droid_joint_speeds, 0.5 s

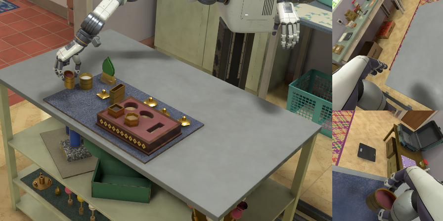R joints 66 95 -77 66 65 -57 58, 371 -833 106, 0 0 -100, 26 -97 0, 33, tips 15 20 124, 24 68 126, 6 69 125, -10 40 60, -21 40 54. L joints 120 17 -93 114 -98 89 -82, 450 -30 290, 0 0 -100, -100 0 0, 96, tips 15 12 123, 21 -106 124, 4 -106 125, -13 -107 122, -28 -104 102. Torso joints 644. Base. Camera 2106 -820 1087, -82 18 -55, 17 98 7

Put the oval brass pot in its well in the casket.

[0.03, -0.12, 0.16, 0.43, -0.19, -0.27, 0.18, 0.81, 0.000, 0.000, 0.000, 0.000, 0.000, 0.000, 0.000, 0.000, 0.000, 0.000, 0.002, -0.005, -0.001, 0.002, -0.003, 0.00, 0.00, 0.00, 0.00, 0.00, 0.00, 0.00, 0.00, 0.000, 0.000, 0.000, 0.000, 0.000, 0.000, 0.000, 0.000, 0.000, 0.000, 0.000, 0.000, 0.000, 0.000, 0.000, 0.000, 0.000, 0.000, 0.000]
